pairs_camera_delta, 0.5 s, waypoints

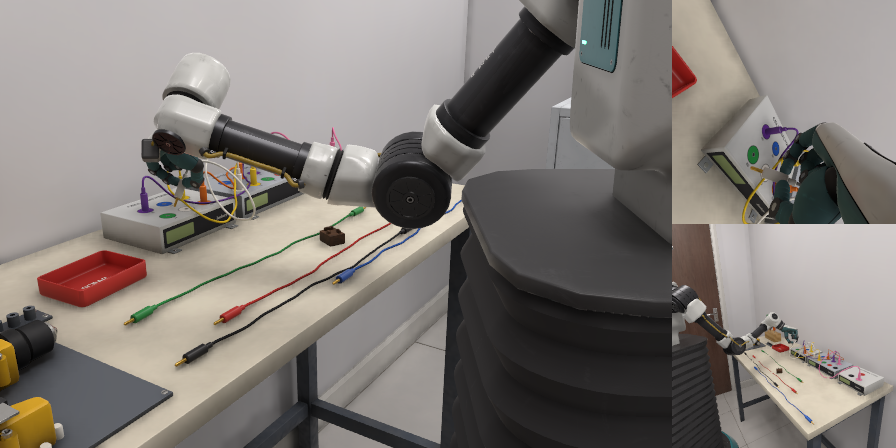R -239 -61 1056, 21 66 72, -87 -20 44, 1, tips 18 35 106, 20 56 108, 7 45 62, -10 43 56, -22 42 51. Base. Camera 390, -1 -94 -33

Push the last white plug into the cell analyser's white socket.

position x=-6 y=-23 z=+43 rotation rx=+19.3 ry=+0.4 rz=-13.1 grip=-1 thumb thumb_x=+2 thumb_y=+14 thumb_z=-7 index index_x=+2 index_y=-13 index_z=-8 middle middle_x=+0 middle_y=+0 middle_z=+0 ring ring_x=+0 ring_y=+0 ring_z=+0 little little_x=+0 little_y=+0 little_z=+0 | base forward=+1 left=+0 turn_left=+0.0
